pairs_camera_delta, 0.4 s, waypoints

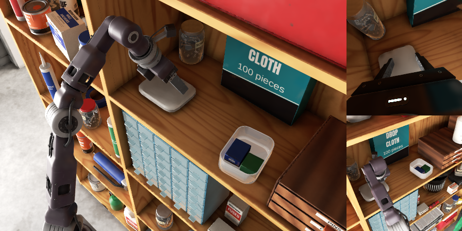R 1 -95 953, 40 33 85, 64 56 -52, 71. Camera 2027, -2 -64 -77

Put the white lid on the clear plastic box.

position x=-15 y=-12 z=+15 rotation rx=-0.2 ry=-6.4 rz=-3.8
